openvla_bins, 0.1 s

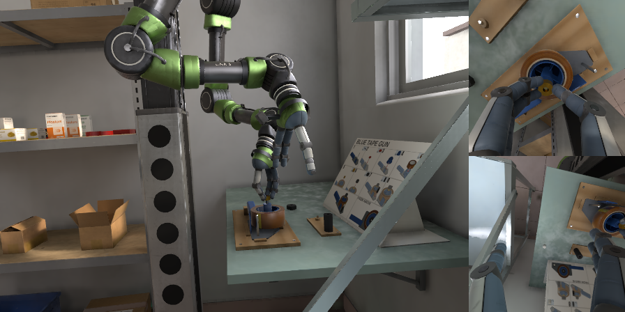R 139 20 701, 6 99 10, -31 -7 95, 126, tips 0 -75 146, 12 74 147, -12 74 147. L 102 123 947, 8 99 12, -67 14 -73, 13, tips 0 16 145, 12 -14 146, -12 -15 147. Base. Camera 338, -6 -99 -10

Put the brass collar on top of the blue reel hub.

128 128 128 128 128 128 255 128 128 128 128 128 128 128 128 128 128 132 128 128 128 128 0 128 128 128 128 128 128 128 128 128 128 128 128
